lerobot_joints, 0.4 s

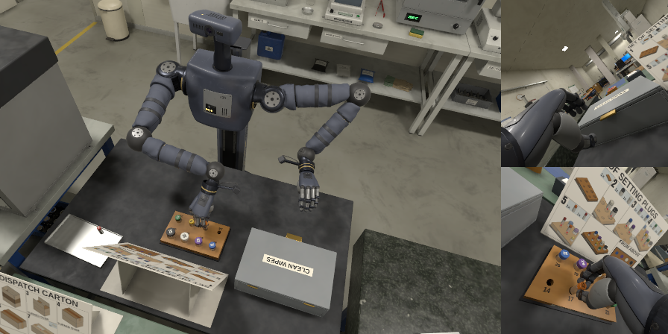R joints 80 1 -98 90 -139 91 -76, 531 87 872, 5 -1 -100, 98 -20 5, 7, tips 15 36 124, 24 60 126, 6 57 125, -10 43 56, -22 42 51. L joints 39 109 -91 138 -54 -60 137, 397 439 957, 70 15 -70, -68 -15 -72, 50, tips 15 -15 124, 21 -79 126, 4 -79 125, -12 -80 122, -27 -82 110. Torso joints 670. Base. Camera 1116 363 2005, -62 -12 -77, -27 96 6
{"right_j1.pos": 79.9, "right_j2.pos": 1.3, "right_j3.pos": -98.0, "right_j4.pos": 89.6, "right_j5.pos": -139.0, "right_j6.pos": 90.5, "right_j7.pos": -76.3, "right_grip.pos": 7, "right_thumb_x.pos": 15.2, "right_thumb_y.pos": 36.4, "right_thumb_z.pos": 124.5, "right_index_x.pos": 24.2, "right_index_y.pos": 60.2, "right_index_z.pos": 125.9, "right_middle_x.pos": 6.2, "right_middle_y.pos": 56.6, "right_middle_z.pos": 124.8, "right_ring_x.pos": -10.0, "right_ring_y.pos": 42.6, "right_ring_z.pos": 55.8, "right_little_x.pos": -22.1, "right_little_y.pos": 42.2, "right_little_z.pos": 50.8, "left_j1.pos": 38.8, "left_j2.pos": 109.1, "left_j3.pos": -91.2, "left_j4.pos": 138.2, "left_j5.pos": -53.6, "left_j6.pos": -59.7, "left_j7.pos": 137.2, "left_grip.pos": 52, "left_thumb_x.pos": 14.6, "left_thumb_y.pos": -14.5, "left_thumb_z.pos": 124.3, "left_index_x.pos": 21.1, "left_index_y.pos": -79.3, "left_index_z.pos": 125.7, "left_middle_x.pos": 4.3, "left_middle_y.pos": -78.9, "left_middle_z.pos": 125.3, "left_ring_x.pos": -12.4, "left_ring_y.pos": -80.0, "left_ring_z.pos": 121.8, "left_little_x.pos": -27.4, "left_little_y.pos": -82.1, "left_little_z.pos": 109.6, "t1.pos": 670.0, "forward.pos": 0.0, "left.pos": 0.0, "turn_left.pos": 0.0}

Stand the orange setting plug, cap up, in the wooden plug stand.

{"right_j1.pos": 79.5, "right_j2.pos": 1.2, "right_j3.pos": -98.5, "right_j4.pos": 89.0, "right_j5.pos": -139.4, "right_j6.pos": 89.9, "right_j7.pos": -76.1, "right_grip.pos": 0, "right_thumb_x.pos": 18.3, "right_thumb_y.pos": 54.2, "right_thumb_z.pos": 118.3, "right_index_x.pos": 21.0, "right_index_y.pos": 44.3, "right_index_z.pos": 119.9, "right_middle_x.pos": 6.3, "right_middle_y.pos": 53.6, "right_middle_z.pos": 123.8, "right_ring_x.pos": -9.9, "right_ring_y.pos": 42.1, "right_ring_z.pos": 56.1, "right_little_x.pos": -21.7, "right_little_y.pos": 42.2, "right_little_z.pos": 50.7, "left_j1.pos": 38.8, "left_j2.pos": 109.0, "left_j3.pos": -91.1, "left_j4.pos": 138.2, "left_j5.pos": -53.6, "left_j6.pos": -59.7, "left_j7.pos": 137.2, "left_grip.pos": 52, "left_thumb_x.pos": 14.8, "left_thumb_y.pos": -15.1, "left_thumb_z.pos": 124.3, "left_index_x.pos": 21.1, "left_index_y.pos": -79.4, "left_index_z.pos": 125.7, "left_middle_x.pos": 4.3, "left_middle_y.pos": -79.0, "left_middle_z.pos": 125.3, "left_ring_x.pos": -12.4, "left_ring_y.pos": -80.2, "left_ring_z.pos": 121.8, "left_little_x.pos": -27.3, "left_little_y.pos": -82.1, "left_little_z.pos": 109.6, "t1.pos": 670.0, "forward.pos": 0.0, "left.pos": 0.0, "turn_left.pos": 0.0}
